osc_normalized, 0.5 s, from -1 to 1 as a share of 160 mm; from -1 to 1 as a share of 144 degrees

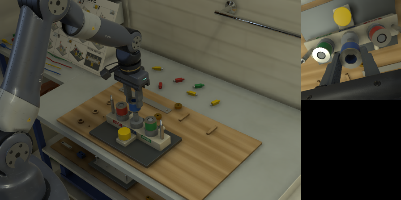R 516 97 911, 1 1 -100, -15 99 0, 35. Base. Camera -160 -925 1768, 48 66 -57, 78 -62 -7

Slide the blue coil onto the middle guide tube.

[-0.001, -0.003, -0.076, -0.001, 0.001, 0.001, 0.47, 0.000, 0.000, 0.000]
